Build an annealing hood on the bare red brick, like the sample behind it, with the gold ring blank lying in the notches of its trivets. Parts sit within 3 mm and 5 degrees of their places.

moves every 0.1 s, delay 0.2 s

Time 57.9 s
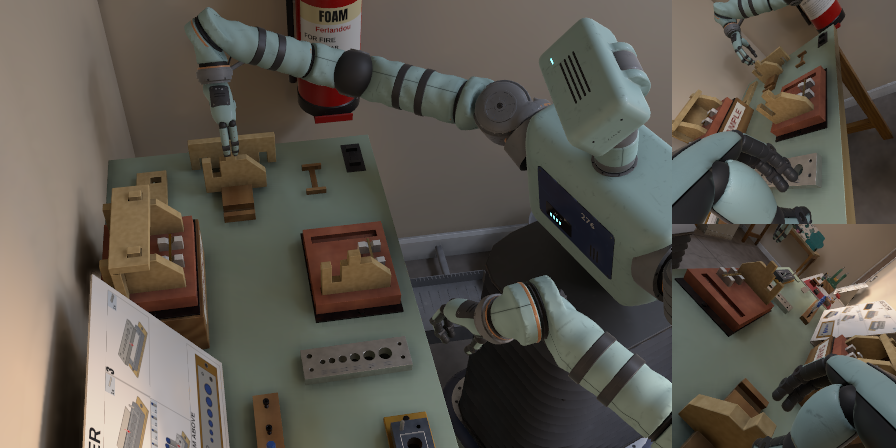C547 R451742526500600500515500401036t513515605i520563606m506563605e511725558 L546739412500600500576500435023t512479604i520443605m506442605e618705348

hold
hold
R502498499
hold
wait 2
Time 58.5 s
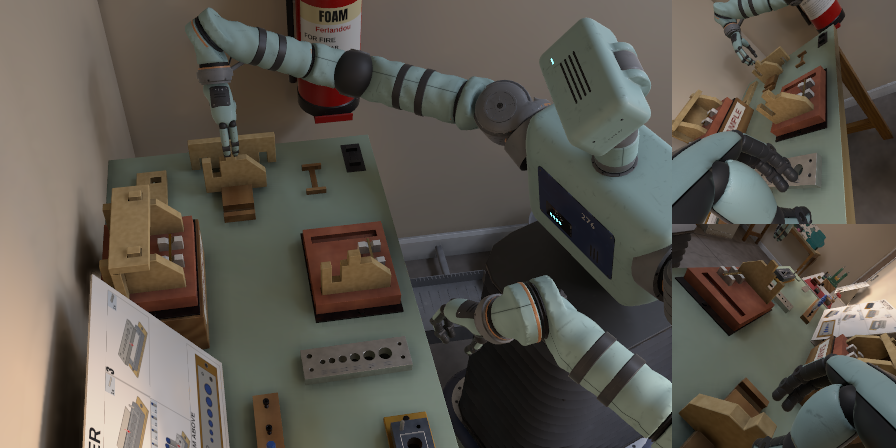C547 R451742526500600500515500401036t513515605i520563606m506563605e511725558 L546739412500600500576500435023t512479604i520443605m506442605e618705348

R503508499t500507500i500494500m500495500
R503518499
R502522500t500507500i500493500m500495500
R502523500t500506500i499493500m500495500
R502518500t500505500i500493500m500495500
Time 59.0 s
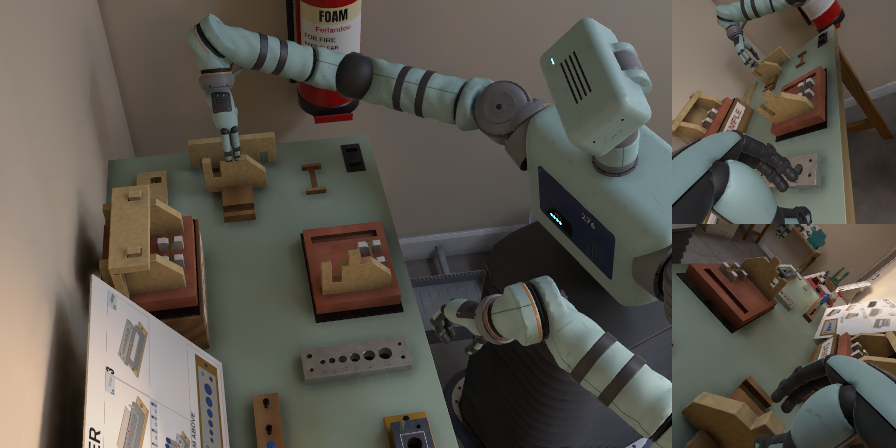C547 R452747526500600501515501401026t513520605i520559606m506559605e512730560 L546739412500600500576500435023t512479604i520443605m506442605e618705348

R502510500t500505500i500493500m500495500
R502503499t500505500i500493500m500495500
Ri500493500m500495500
R502499500t500500499i499498499m500495500
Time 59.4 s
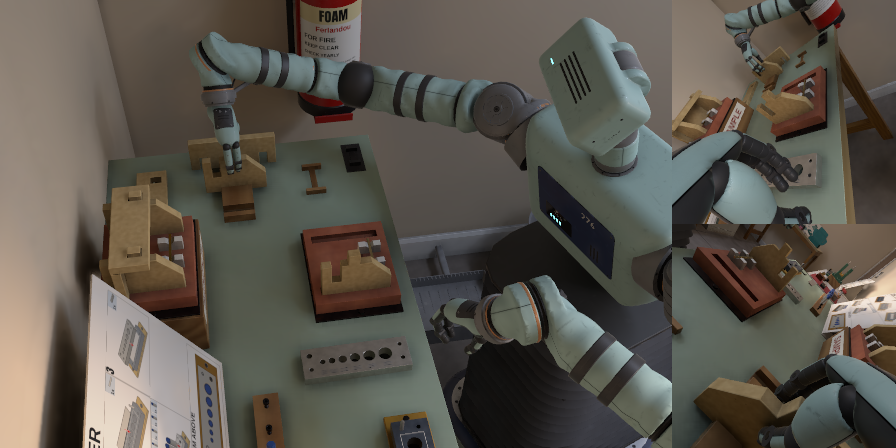C547 R452755526500600500515500401014t513526605i520551606m506554605e513733560 L546739412500600500576500435023t512479604i520443605m506442605e618705348

Rm500495500
Rt500506498i499494498m500499499
Rt501514497i499492498m500498498
Rt502520494i499489497m499495497
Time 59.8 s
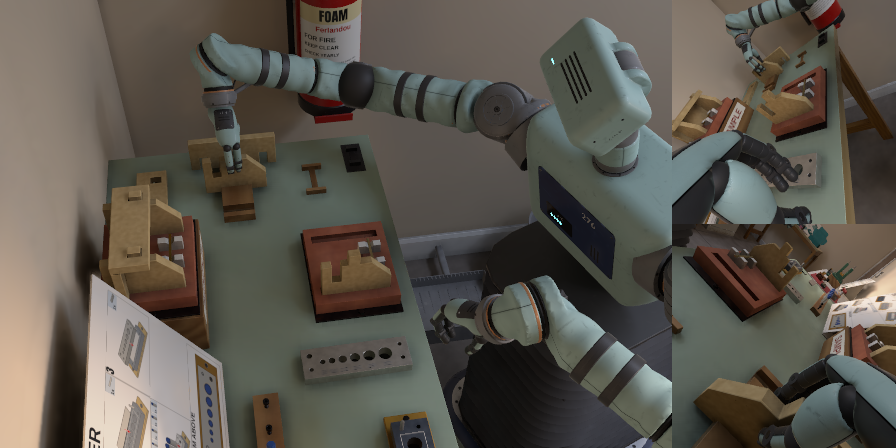C547 R452755526500600500515500401013t512524605i520549606m506549606e513734560 L546739412500600500576500435023t512479604i520443605m506442605e618705348

R501498500t502521494i498488497m499493497
R501494500t502519494i497488496
R502489500
R502482500
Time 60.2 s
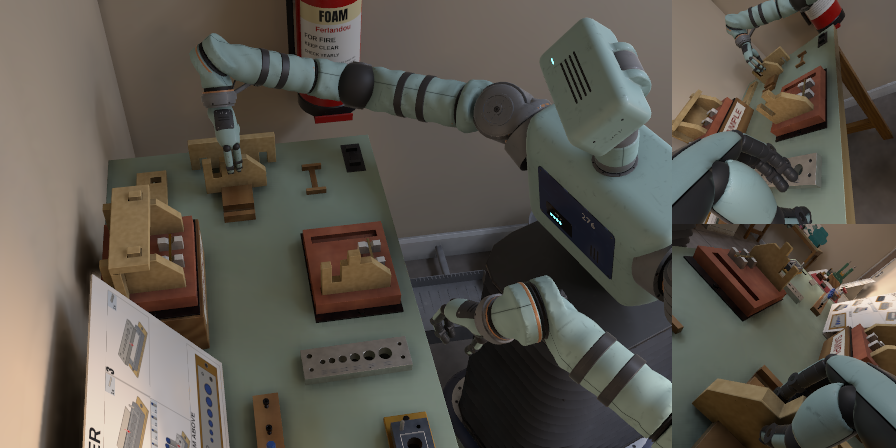C547 R452755526500600500515500401010t512527605i522549607m505550605e513733560 L546739412500600500576500435023t512479604i520443605m506442605e618705348

R504476498
R518474489498500501500
R533474479496500501500e511505518
R544482473495500501500e515513521
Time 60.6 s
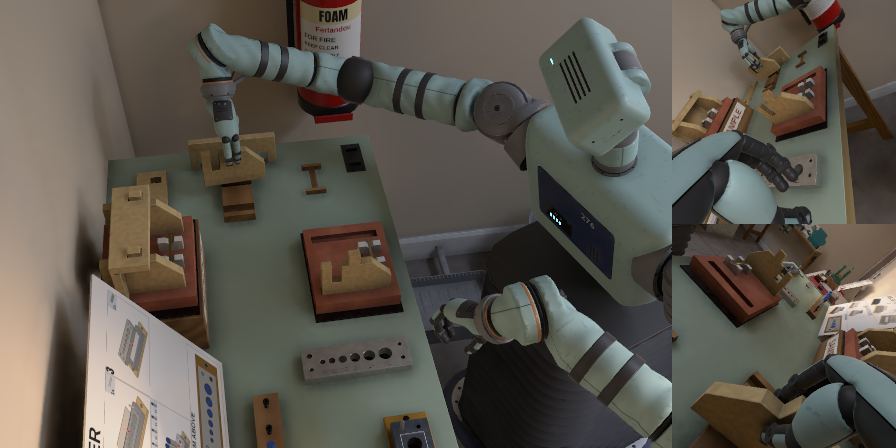C547 R453747525500600500515500401010t511527605i521548607m505550605e514729563 L546739412500600500576500435023t512479604i520443605m506442605e618705348

R550490469493500501500e517518521
R553494467492499501500e516519517
R553495466492499501500e513520511
R553495467493499501500t504519493m500492496e510520506
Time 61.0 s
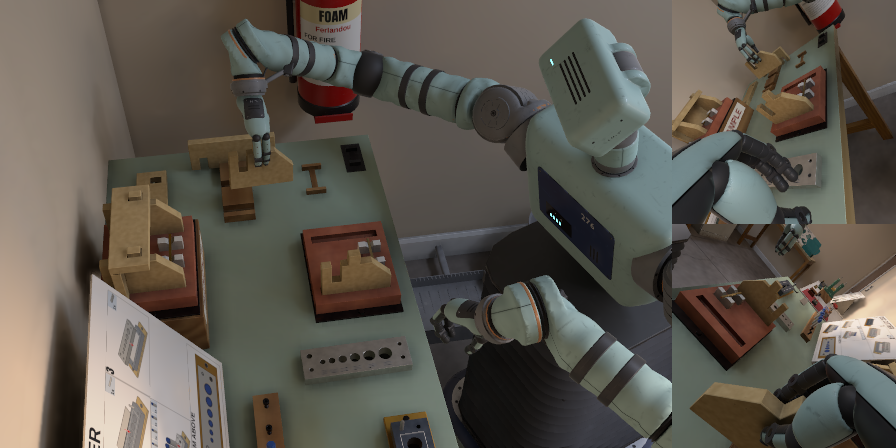C547 R472741512496600492515493401010t511527605i521548607m505550605e522736572 L546739412500600500576500435023t512479604i520443605m506442605e618706348

R552496468493499501500
R549500469493499501500
R543505473494499501500
R530510482
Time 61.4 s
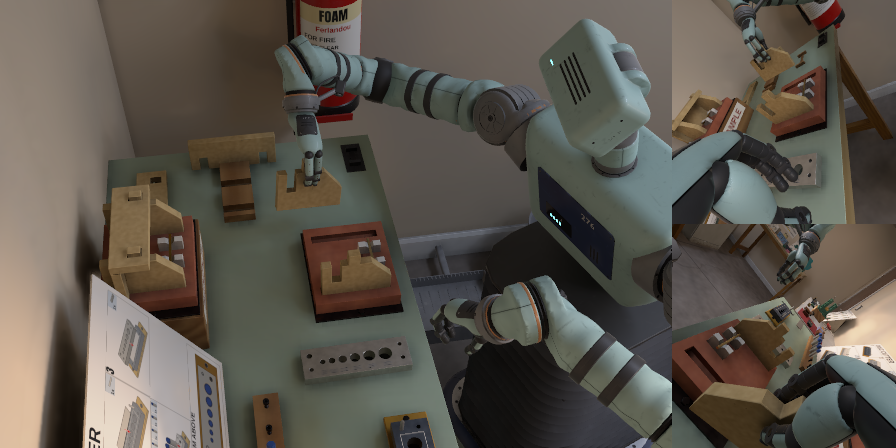C547 R495740497493598483516484403010t512527605i521548607m506550605e526744575 L546739412500600500576500435023t512479604i520443605m506442605e618706348

R516513491498500499500e504519495
R507509496
hold
hold
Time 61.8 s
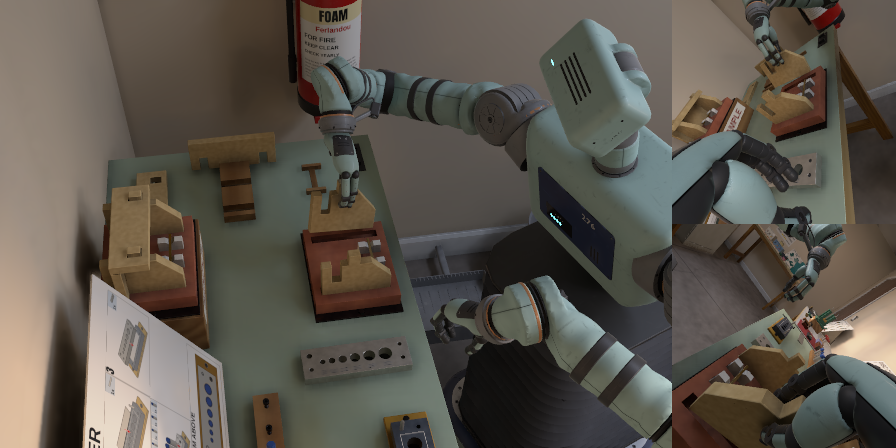C547 R505745490493597479517480403010t512527605i521548607m506550605e528750574 L546739412500600500576500435023t512479604i520443605m506442605e617706348

hold
R501500501499504498500
R500502501498509496500
R501503500
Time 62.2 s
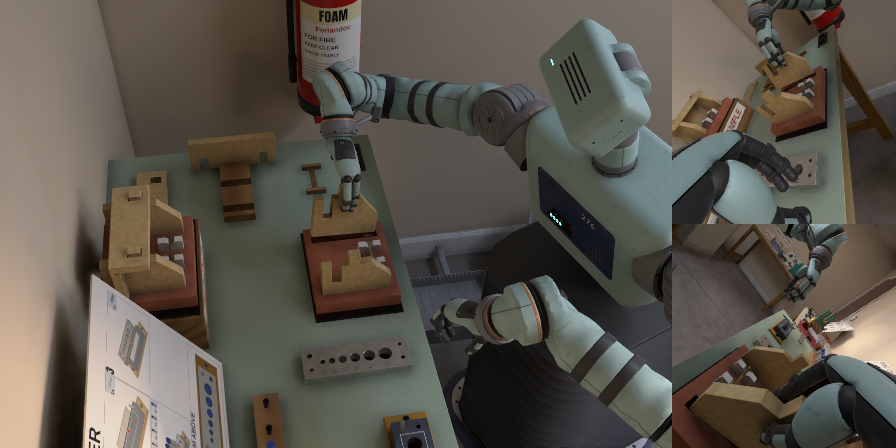C547 R506745490493597478516479403010t512527605i521548607m506550605e528751574 L546739412500600500576500435023t512479604i520443605m506442605e618706348

R501503500499502500500t505519493
R501502501500501500500
R502500501503500500500
R503500497508500501500
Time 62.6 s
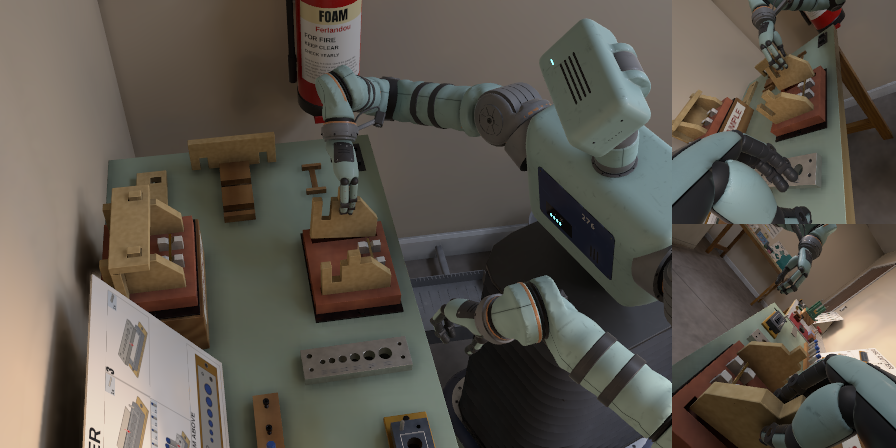C547 R505748490495597477507477403010t512527605i521548607m506550605e530753575 L546739412500600500576500435023t512479604i520443605m506442605e618706348

R503500493513501501500
R503500492513501500500
R503501493510501499500
R501502496505501497500
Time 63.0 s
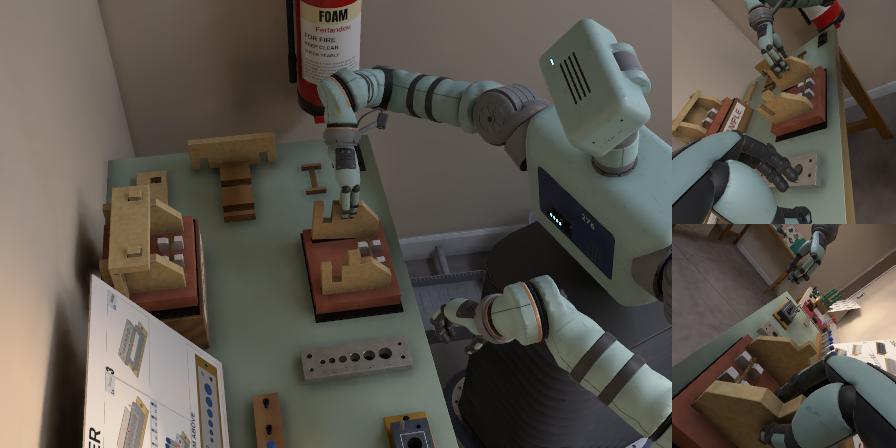C547 R506749488494600493507494400010t513527605i521548607m506550605e525743574 L546739412500600500576500435023t512479604i520443605m506442605e617706348

R498502498502500495500
R497503499501500495500
R498503500500500497500
R499501500
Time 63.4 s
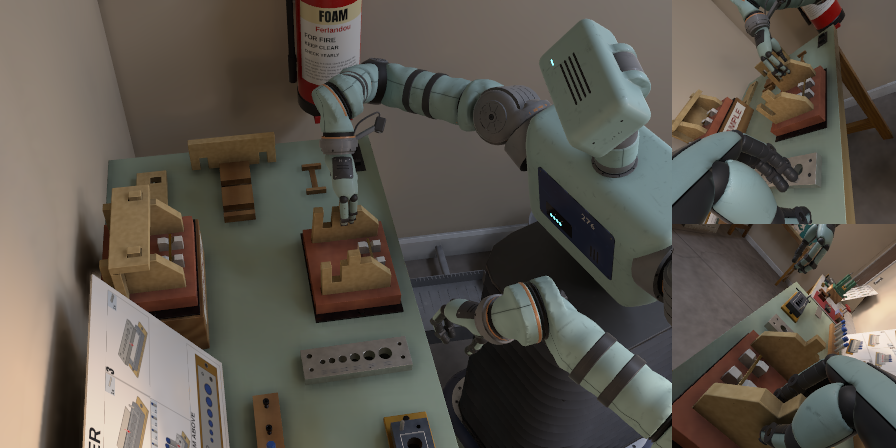C547 R505751487501600499506499400010t512527605i521548607m506550605e522740572 L546739412500600500576500435023t512479604i520443605m506442605e618706348

hold
hold
hold
R501500500t503514496i498491497m499494498
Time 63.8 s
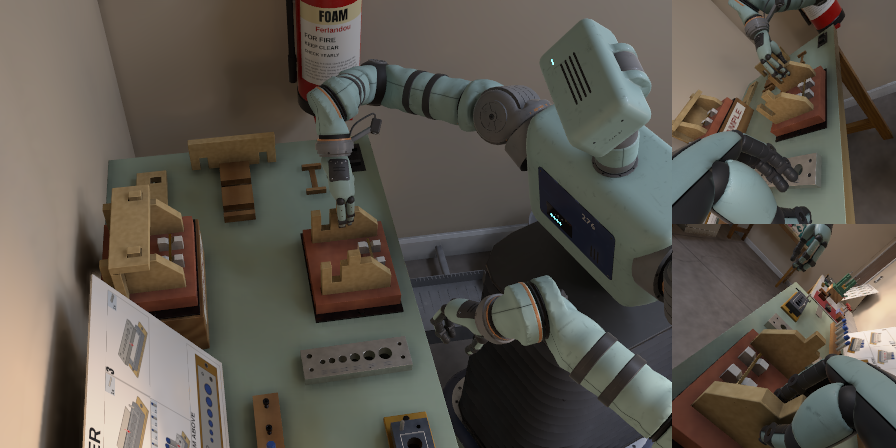C547 R505751487502600499506499400010t512526605i521548607m506550605e522740572 L546739412500600500576500435023t512479604i520443605m506442605e618706348

Rt501505499i499497499m500498499
Rt500499500i500501500m500501500
Rt500499500i500502500
R501499500t500499500i500502500m500502500
R501497500t500498500i500503500m500503500
R501496501t501495500i499506500m500506500
R501495501t501490499i499512499m500511500
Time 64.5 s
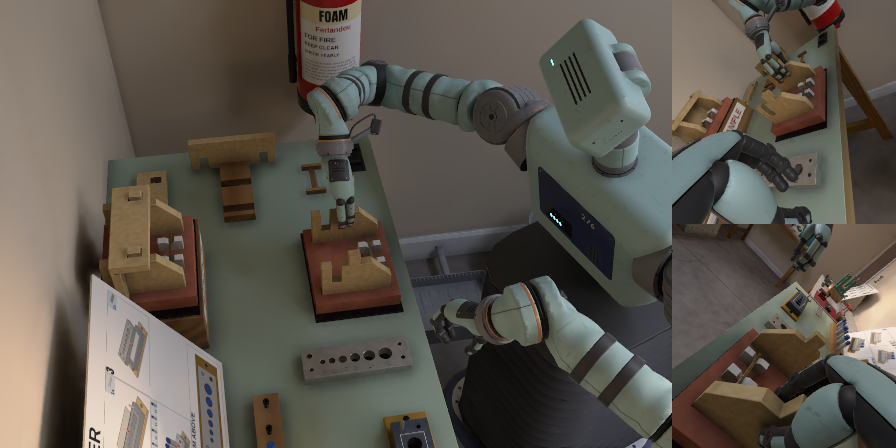C547 R505751487502600499506499400015t512524605i521551607m506552605e522740572 L546739412500600500576500435023t512479604i520443605m506442605e617706348

R502491500i499512499m500510500e497498496
R502486500t500495499i500508499e496495496
R501478500e494487497
R498472503e494481498
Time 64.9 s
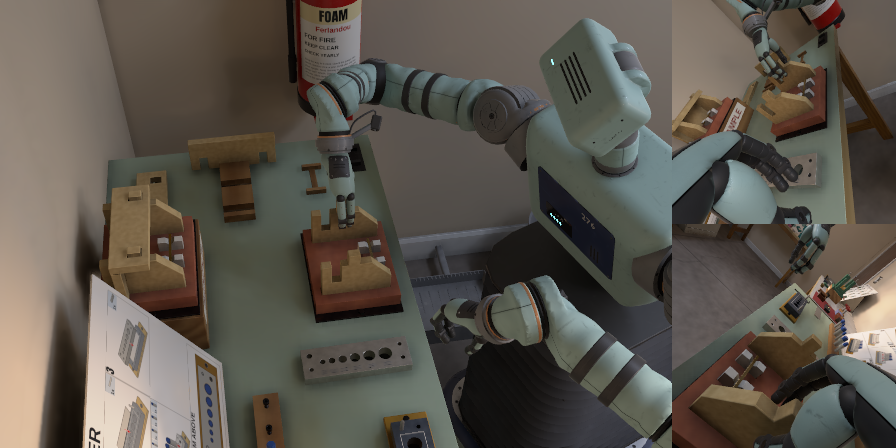C547 R505748487501600499506499400035t513515604i520562606m506563605e521738571 L546739412500600500576500435023t512479604i520443605m506442605e618705348

R485470516500500502500e499481503
R472472531500499505500e505485509
R463483541499498507500e508495510
R458493546500498508500e508503509
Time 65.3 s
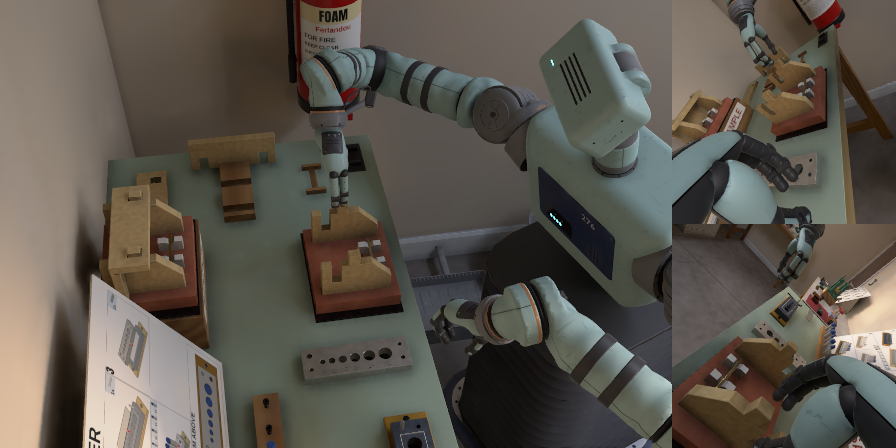C547 R498735494498600499507499400036t513515604i520563605m506564605e521730573 L546739412500600500576500435023t512479604i520443605m506442605e618706348

R456498547500498509500
R456499547500498509500
R457499546501498509500
R457500546501498510500e495503494
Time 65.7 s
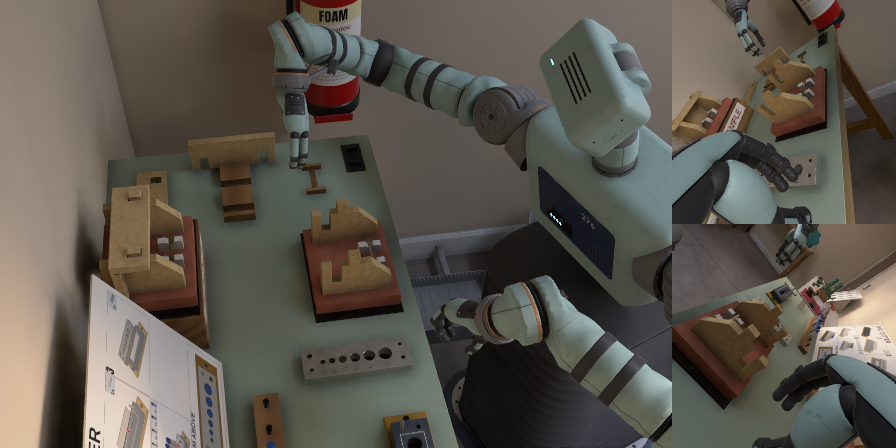C547 R478734514486599496510497401036t513515604i520563605m506564605e525732577 L546739412500600500576500435023t512479604i520443605m506442605e618706348

R457502546501499510500e492504490
R458507546501499510500e490503488
R465520539502498509500e491510487
R474532529502499507500
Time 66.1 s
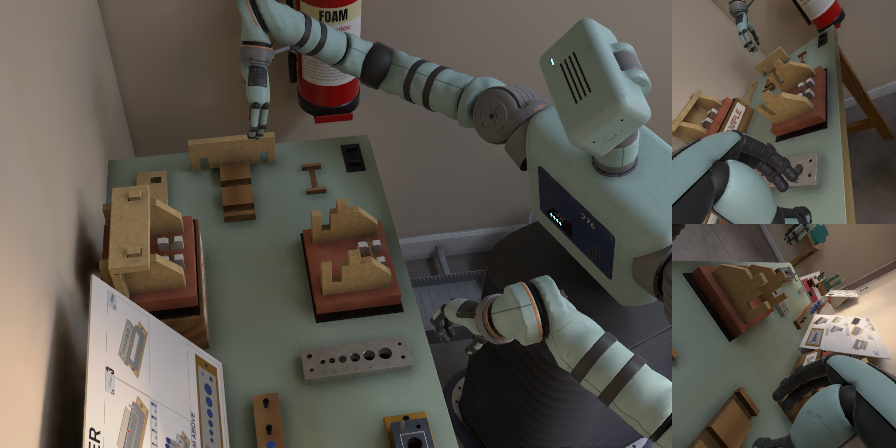C547 R460735532475597495513498401036t513515604i520563605m506564605e523732575 L546739412500600500576500435023t512479604i520443605m506442605e618706348

R486532516501500505500
R496525505
R500513501
hold
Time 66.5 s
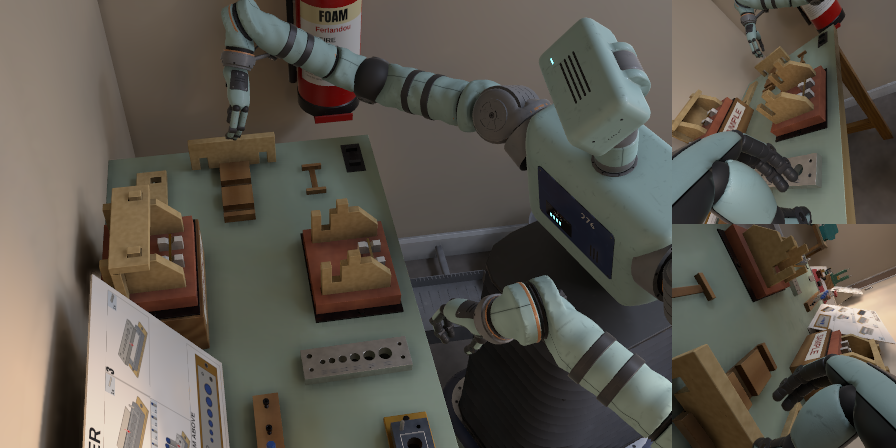C547 R450749543467594494515499401036t513515604i520563605m506564605e522740571 L546739412500600500576500435023t512479604i520443605m506442605e618706348

R502499500501500500500
hold
Rt500502500i500497500m499497500
R501504499t500505500i500495500m499495500
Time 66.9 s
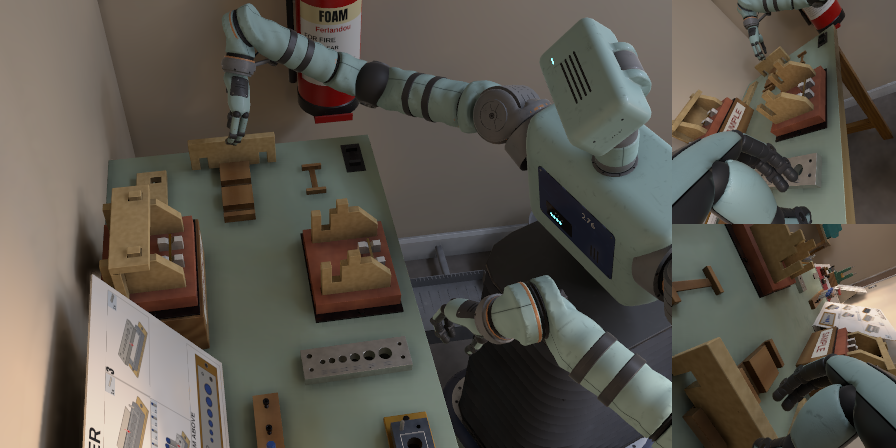C547 R450750543467594496515501401036t513515604i520563605m506564605e522741571 L546739412500600500576500435023t512479604i520443605m506442605e618705348

R501511500500500501500i500495500
R502515500i500495500m500495500
R502514500t500503500i500495500m500495500
R502511500t500503500i500495500m500495500
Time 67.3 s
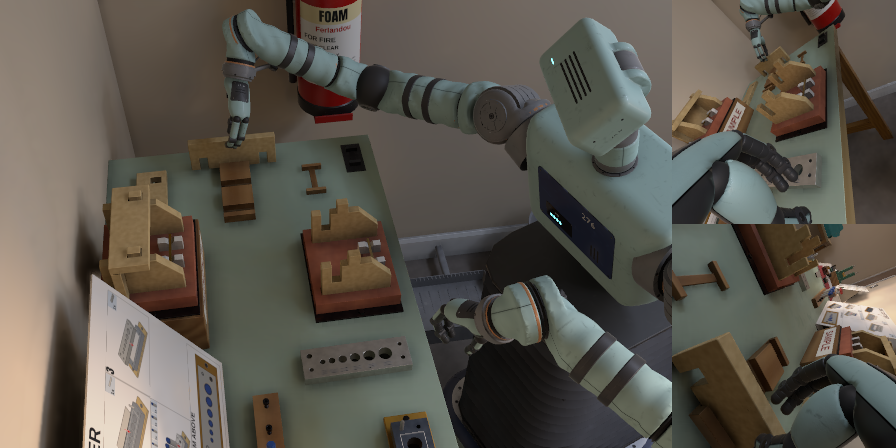C547 R450755543466594495515501401026t513519604i520558605m505559605e523744571 L546739412500600500576500435023t512479604i520443605m506442605e618705348

R502506499i500494500m500495500
R501502499t500503500i500494500m500495500
Rt500503500i500494500m500495500
R502498500t500503501i500494500m500495500
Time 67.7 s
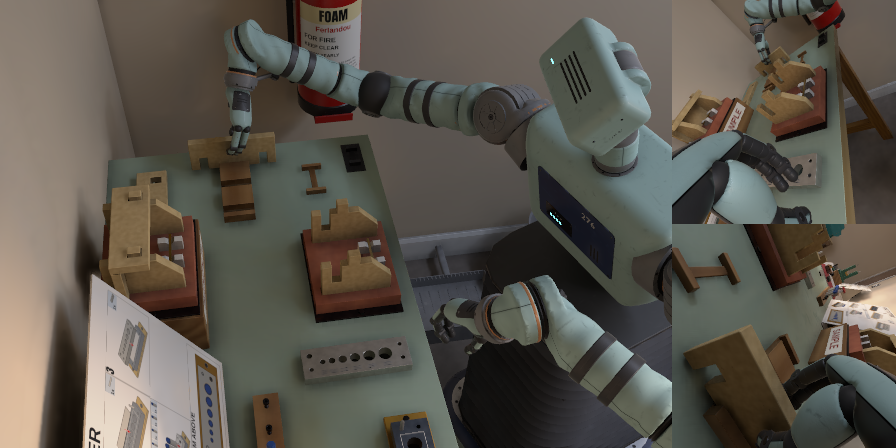C547 R450759543466594495515501401017t513522604i520552606m505553605e524747571 L546739412500600500576500435023t512479604i520443605m506442605e618705348

R502498500t500504501i500494500m500495500
Rt500499500i500499499m500495500
Rt500503499i499497499m500499499
Rt500510497i499495498m500498498
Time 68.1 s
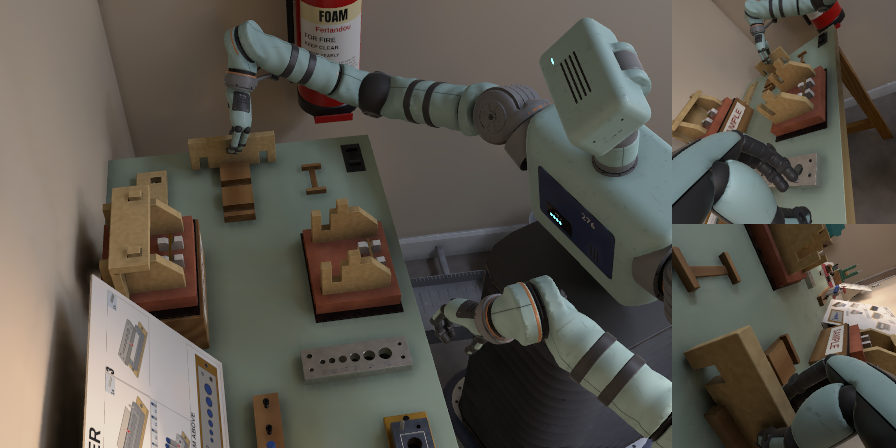C547 R450759543466594495515501401012t513523605i521548606m505548606e524747571 L546739412500600500576500435023t512479604i520443605m506442605e618705348

R501498500t501517495i498492497m500496497
R502494500t502520494i498490497m500493497
R502488500i498490496
R502481500
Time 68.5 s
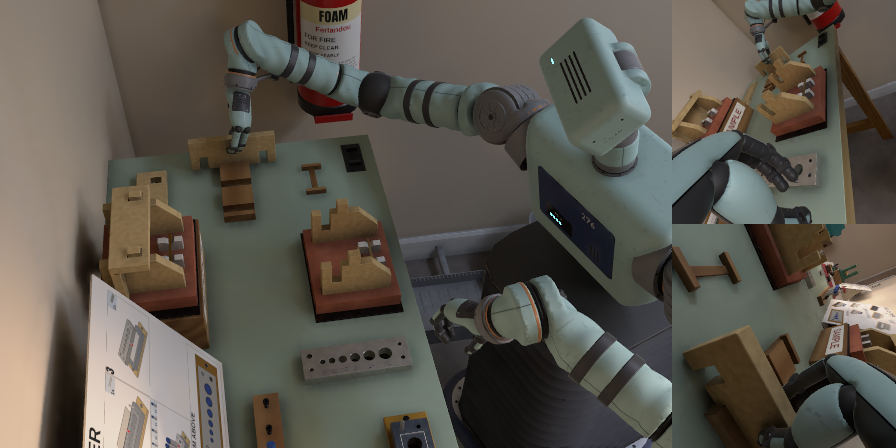C547 R450758543466594496515501401010t513525604i520547606m506548605e524747571 L546739412500600500576500435023t512479604i520443605m506442605e618706348

R503474497500501500500t501517495e494488498
R510466486501508499500m499492496
R518463473502515499500
R525469464502522499500
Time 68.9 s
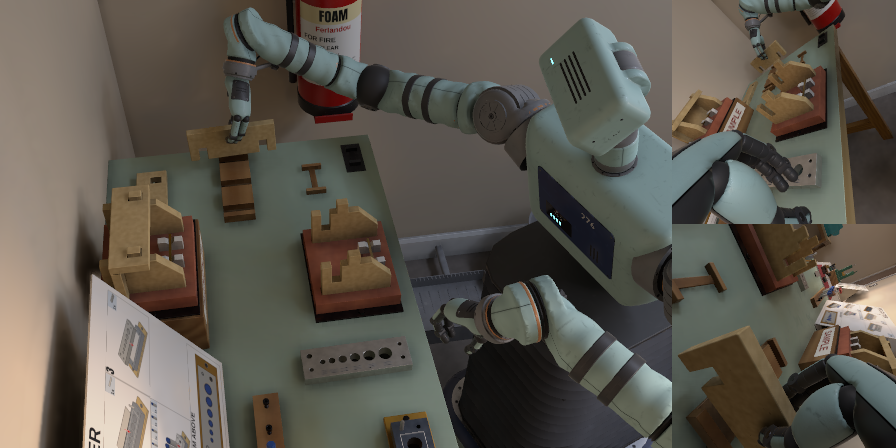C547 R451748541467594498510502400010t512525605i521547606m506548605e523742572 L546739412500600500576500435023t512479604i520443605m506442605e618706348

R528477459502526498500e506493509
R529483457502527498500e501486505
R529485455502528498500t503518494e498476503
R529485455501528498500e493464498
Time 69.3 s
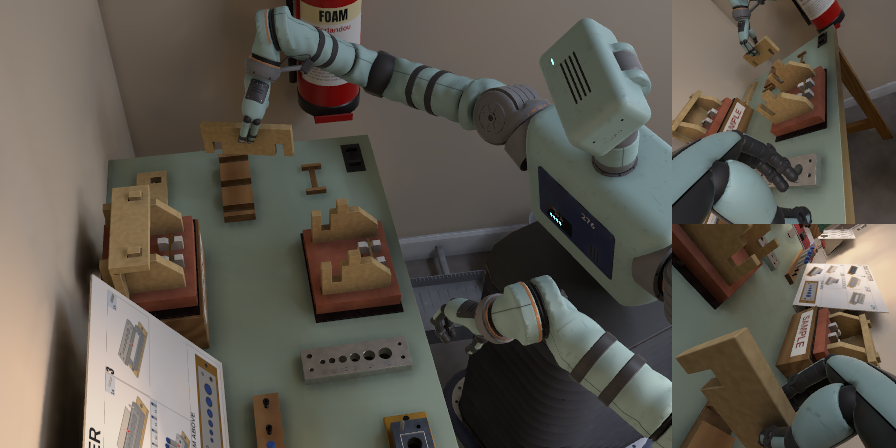C547 R463738524471595515472507404010t512525605i521547606m506548605e525736577 L546739412500600500576500435023t512479604i520443605m506442605e618706348

R529485456501528498500e488457490
R529486456501528498500e481462478
R529486457501528498500e475469465
R529486457502529498500e472471455
